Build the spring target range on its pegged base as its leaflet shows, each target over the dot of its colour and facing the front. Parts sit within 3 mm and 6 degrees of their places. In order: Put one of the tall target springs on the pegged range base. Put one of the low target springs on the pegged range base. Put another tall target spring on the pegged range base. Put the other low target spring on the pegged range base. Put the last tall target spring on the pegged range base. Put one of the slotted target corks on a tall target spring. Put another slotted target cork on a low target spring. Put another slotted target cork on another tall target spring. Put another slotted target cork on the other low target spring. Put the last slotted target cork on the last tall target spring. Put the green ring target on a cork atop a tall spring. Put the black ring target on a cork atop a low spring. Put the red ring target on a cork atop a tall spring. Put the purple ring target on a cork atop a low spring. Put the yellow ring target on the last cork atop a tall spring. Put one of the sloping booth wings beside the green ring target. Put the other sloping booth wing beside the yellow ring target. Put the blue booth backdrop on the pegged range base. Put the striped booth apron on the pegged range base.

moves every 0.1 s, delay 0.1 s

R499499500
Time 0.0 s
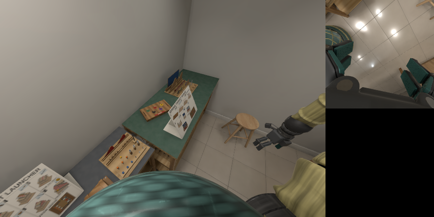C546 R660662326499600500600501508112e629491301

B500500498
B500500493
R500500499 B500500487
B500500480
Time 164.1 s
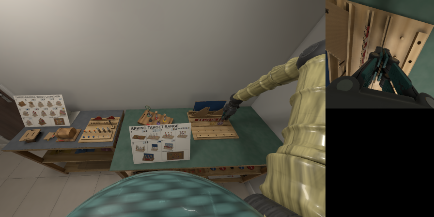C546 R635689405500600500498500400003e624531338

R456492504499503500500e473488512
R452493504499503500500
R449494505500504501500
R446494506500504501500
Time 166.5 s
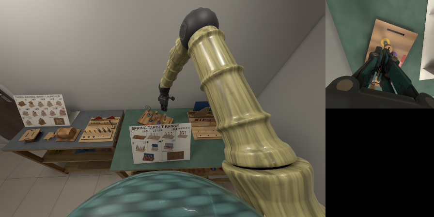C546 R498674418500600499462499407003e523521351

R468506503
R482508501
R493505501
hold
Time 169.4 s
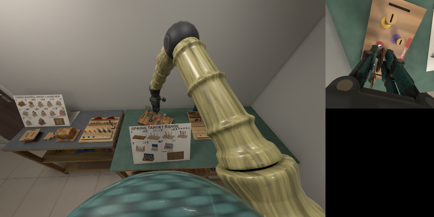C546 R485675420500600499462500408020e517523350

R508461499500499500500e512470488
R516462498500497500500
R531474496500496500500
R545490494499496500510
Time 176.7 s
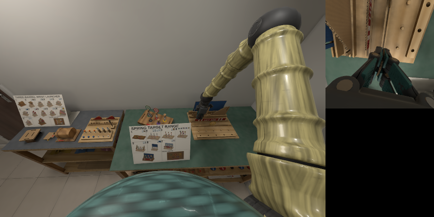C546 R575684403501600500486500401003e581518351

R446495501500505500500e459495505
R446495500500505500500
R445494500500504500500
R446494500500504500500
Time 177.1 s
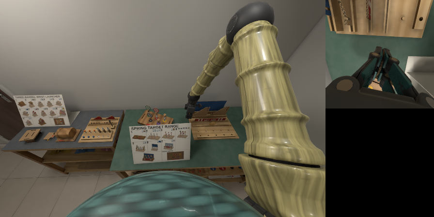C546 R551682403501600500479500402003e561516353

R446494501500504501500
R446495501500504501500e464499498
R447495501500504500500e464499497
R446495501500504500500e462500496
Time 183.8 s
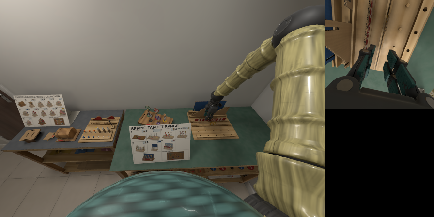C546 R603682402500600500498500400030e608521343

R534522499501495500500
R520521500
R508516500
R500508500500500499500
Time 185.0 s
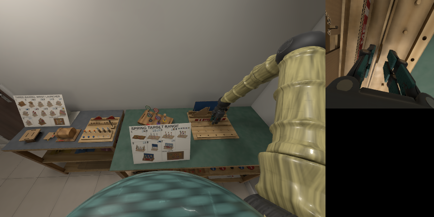C546 R616698402500600500504500400030e615536346

R500522500
R500513500
R499504499
hold
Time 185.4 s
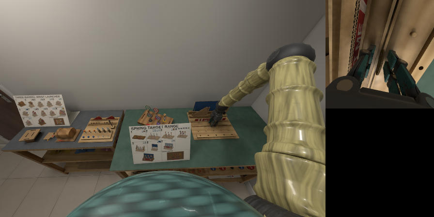C546 R616707402500600500504500400030e614541348

hold
R500500500500500500470
hold
hold
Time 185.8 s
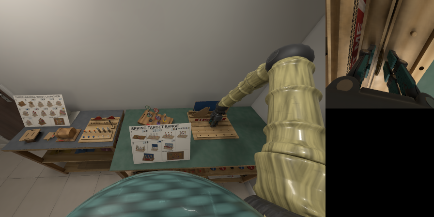C546 R616707402500600500504500400016e614541348

R499499499
hold
hold
R499490500e503493496
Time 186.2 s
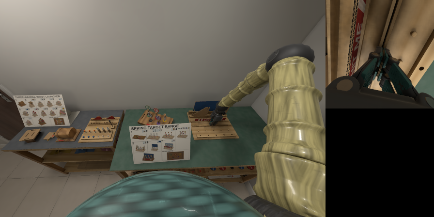C546 R616707402500600500504500400003e614541348

R496481500e501484494
R486473500500502500500e490476497
R473470502500504500500e480473500
R460473504500505499500e469474505
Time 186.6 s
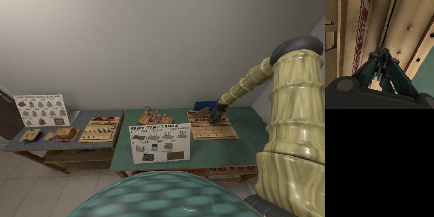C546 R610696402500600501501501400003e610532347

R453479504499506499500
R449483505499506500500
R448486504500505501500
R448487505500505500500
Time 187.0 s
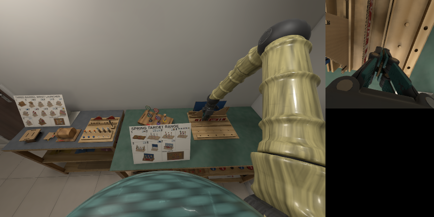C546 R589689404500600500492500400003e593523350

R447488505500505500500e460489506
R447489505500505500500
R448490505500506501500
R448490504500506501500
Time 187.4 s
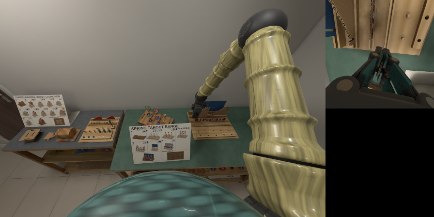C546 R566684406500600500484500401003e574519353

R448489504500505500500
R448489504500505500500e461493499
R447489505500505500500e465495498
R447489505500505500500
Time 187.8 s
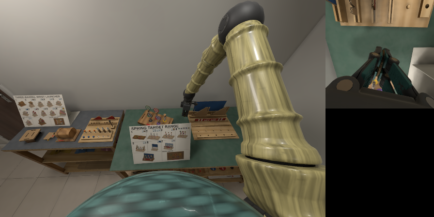C546 R543679408501600500476500403003e556515353

R448489505500506501500
R447490504500506501500
R448492504500505500500
R450496504500505500500e465503497
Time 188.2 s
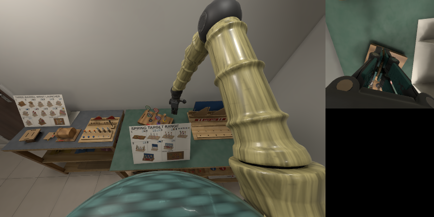C546 R520675410501600500467500405003e538514351

R455499504500506501500
R470503503
R483506501
R492504501
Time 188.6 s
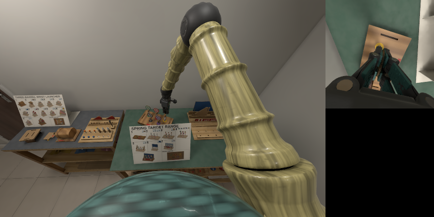C546 R506676411500600500462500407003e528517351

R498501500500500500500
hold
hold
R500500500
R500502500
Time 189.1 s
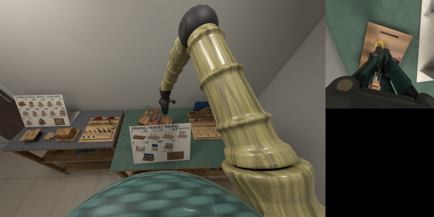C546 R505677411500600500462500407003e527518351

R500503500
R500504500
R500504500
R500504500
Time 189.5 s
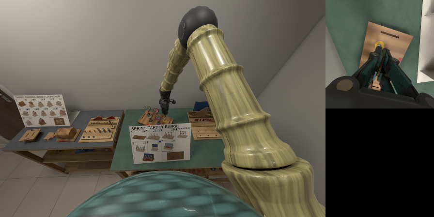C546 R505678411500600499462500407003e527519351

R500504500
R500504499
R500504500
R500504500
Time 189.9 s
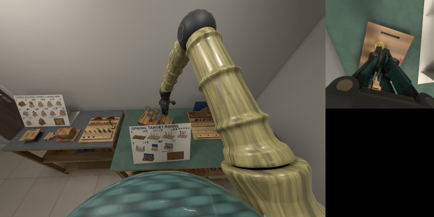C546 R505680411500600499462500407003e527521352

R499503500
R499502500
hold
hold
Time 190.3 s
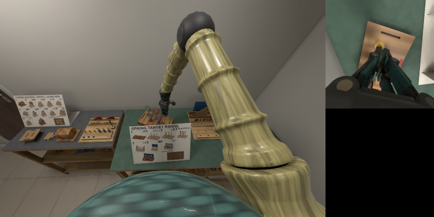C546 R505681412500600499462500407003e527521352

hold
R500500500500500500514
hold
hold
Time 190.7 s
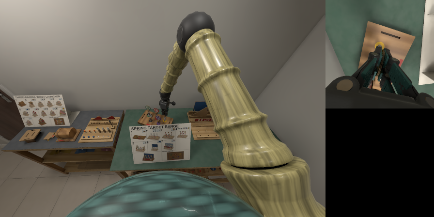C546 R505681412500600500462500407020e527521352

hold
hold
hold
R500491500
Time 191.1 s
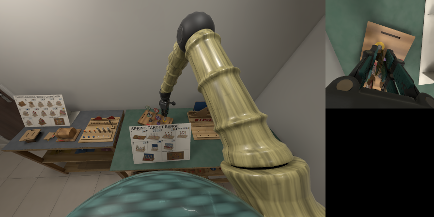C546 R505681412500600500462500407020e527521352

R500481500
R500471499
R500465499e507475487
R503459501500498500500e512472486
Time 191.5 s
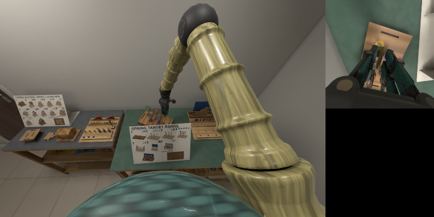C546 R505672411500600500462500407020e528513348

R509458502500496500500e516471486
R525470504500495500500e525479492
R541485506499495500506e534490500
R550497509499495500500e539498504
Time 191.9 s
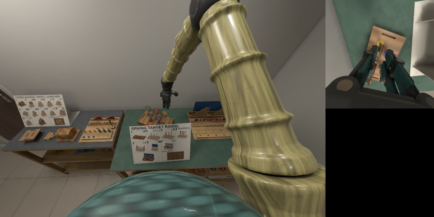C546 R513657413500600500468500405020e539503345

R553504509500495500500e540503506
R552506508500494500500e540505506
R551504508500494500500e539505505
R552504508500495499500e538506503
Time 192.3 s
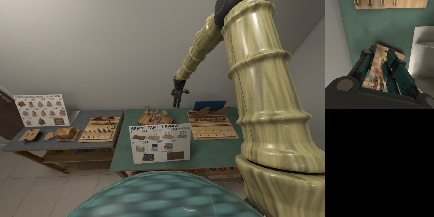C546 R535658417500600500476500403026e557505347

R552504508500495499500
R552504509500494500500
R552504509500494500500
R552504508500495500500e538510500
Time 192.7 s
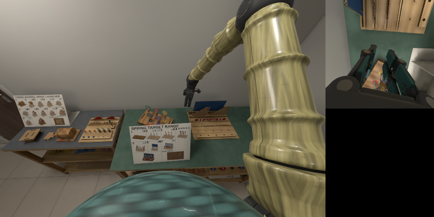C546 R558660421500600500485500401026e574508347

R552504508500495500500e539511498
R551505508500495499500e538512497
R551504508501494499500
R551503509501494500500
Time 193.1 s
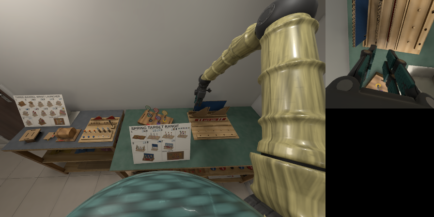C546 R581662425500600500493500400026e591514346

R550505508500495500500
R543514506500495499500
R532522505500494499500
R517521503e514520504
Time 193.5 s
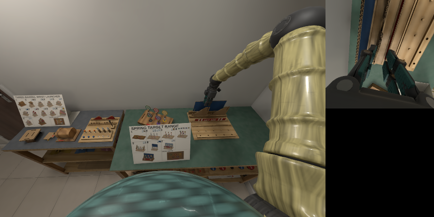C546 R602666428500600500501500400026e603523346

R506516501e507513503
R500508500501500500500e500506503
Re499501501
hold
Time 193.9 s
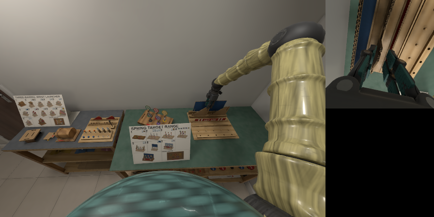C546 R605673429500600500504500400026e605526347

hold
R500506500
R500513500
R499517501
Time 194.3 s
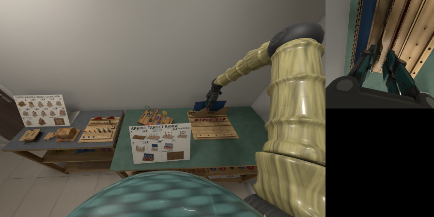C546 R605674429500600500504500400026e605528348

R499518501
R500514500
R500508499
R500503500
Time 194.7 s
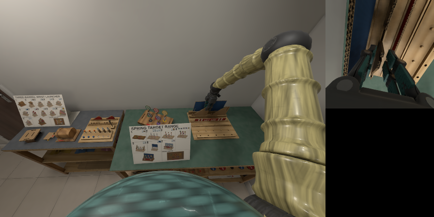C546 R605681429500600500503500400026e604533350

hold
hold
R499499499500500500474
hold
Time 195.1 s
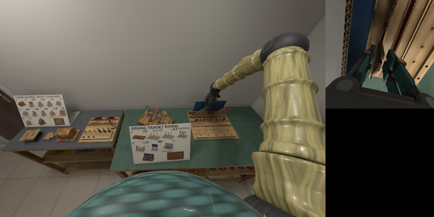C546 R605682429500600500503500400026e604533350

hold
hold
hold
hold
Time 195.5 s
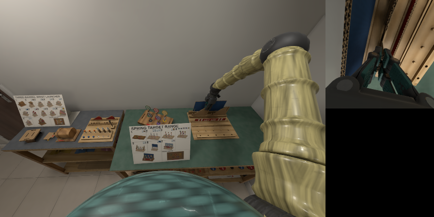C546 R605682429500600500504500400005e604533350

R500490500
R500480500
R498468500500498500500e503479490
R496460499500496500500e504474486
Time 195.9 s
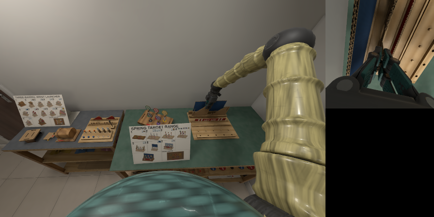C546 R605674429500600500505500400005e605528347

R492453500500494500500e501470485
R485452501499492500500e496470486
R473457502499491500500e490473490
R462466502499491499500e484478494
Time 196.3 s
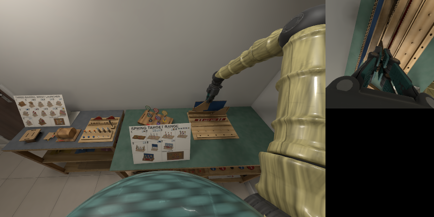C546 R598654430500600500516500401005e603514342

R454476504499491499500
R448485504500491500500
R447490504500492501500
R447490504500492501500e476495505
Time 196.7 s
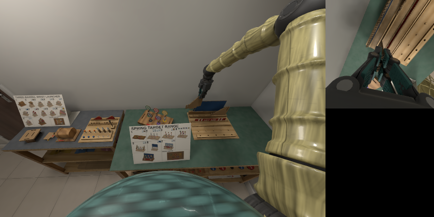C546 R577646431500600500529500404005e592509342

R448490503500491500500e476496505
R447490503500491500500e474496505
R447490504500492500500e474498506
R447490504500492501500
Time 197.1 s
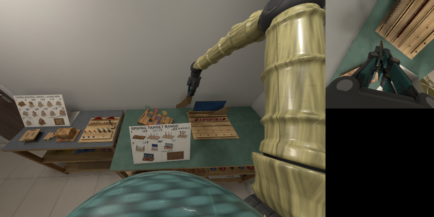C546 R554642433501600500541500409005e581507345

R447490504500491501500
R448490504500491500500
R448490504500492500500
R447490503500492501500e475503505
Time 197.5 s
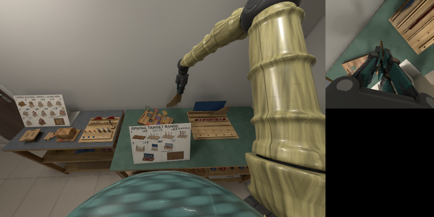C546 R531638434501600500553499415005e567506347

R447490503500491501500e476505505
R448490504500491500500e473505505
R448490504500491500500e472506504
R447491503500491501500e472507504
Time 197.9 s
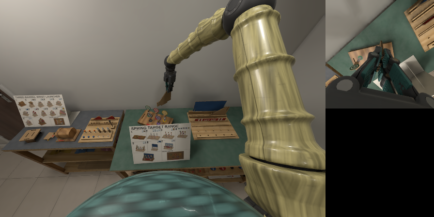C546 R508633436501600499564499423005e555508349

R447491503500492501500e471508504
R448489504500492500500e471509504
R447490504500491500500e470510503
R447491504501491500500e469511502
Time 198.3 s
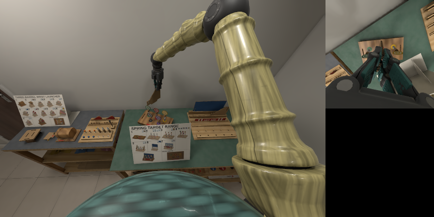C546 R485629438501600499574499432005e542513351

R448494503501492500500
R450500503500492501500
R458517503500491501500
R468536502500491500500
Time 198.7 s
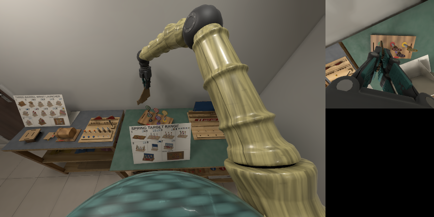C546 R464630439501600499582499443005e528521353

R479548502501491500500e485535511
R488551501501491501500
R494553500500492501500
R497552500501492500500
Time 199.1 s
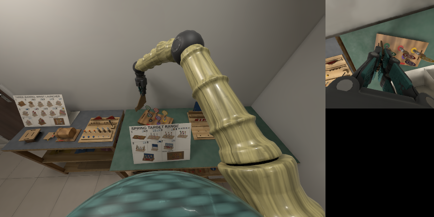C546 R456652440500600499589499454005e522537357

R498550500501492500500
R498545500501494500500e498532508
R500534499500497500500e500526506
R501521500e499515502
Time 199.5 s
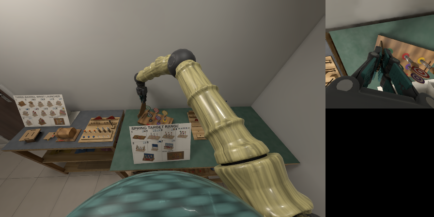C546 R456671440501600499592499462005e520551360

R501508499
R500502499
hold
hold
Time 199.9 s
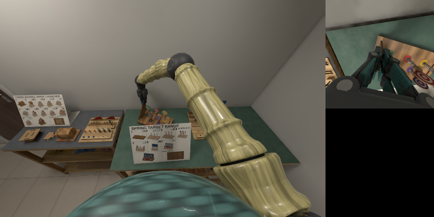C546 R456673440501600499592499462005e520553361

hold
hold
R501500499
R503500500
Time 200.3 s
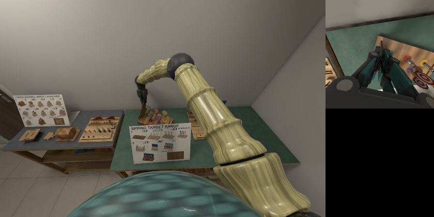C546 R456674440501600499592499462005e520552361

R504502501
R502504501
R500505500
R499504499
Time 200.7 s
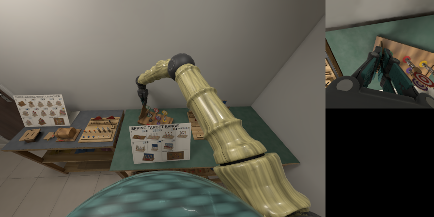C546 R457675440501600499592499462005e520554361

R500504499
R500504500
R500504500
R500505500
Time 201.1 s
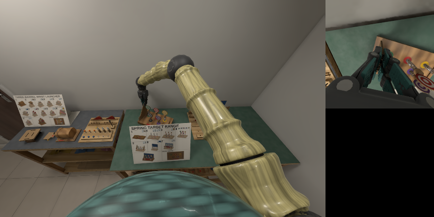C546 R457677440501600499592499462005e520555361

R500505500
R500504500
R500503500
hold
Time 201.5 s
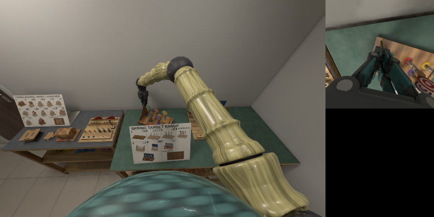C546 R457679440501600499592499462005e519556361

hold
R500501500501499500510
hold
R500501500500500500500
hold
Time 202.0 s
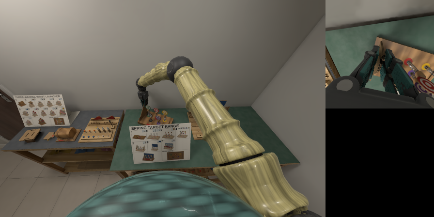C546 R457679440501600500593499463016e519556361

hold
hold
hold
R500490500
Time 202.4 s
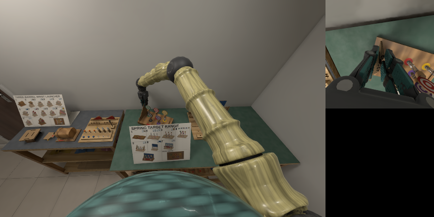C546 R457679440501600500593499462016e519556361

R500479500
R502468500500502500500
R506462499500504500500
R518461499500506500500e519466497
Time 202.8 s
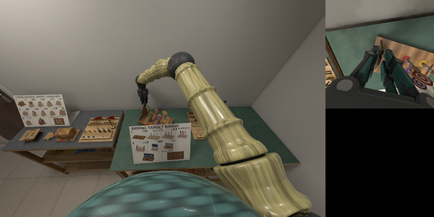C546 R458669440501600500592499461016e521546360

R532465498499507500500
R545475498499508500500
R551485497500509500500
R553493497500509500500
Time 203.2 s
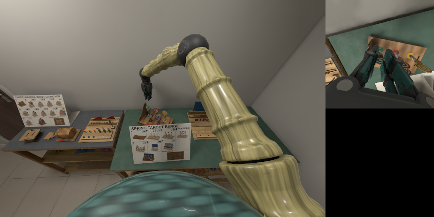C546 R473656439500600500587500450016e534531358

R553497497499509500510e536483498
R554500498499508500500e536488499
R555502498500508500500e534489498
R554503497500509500500e532490497
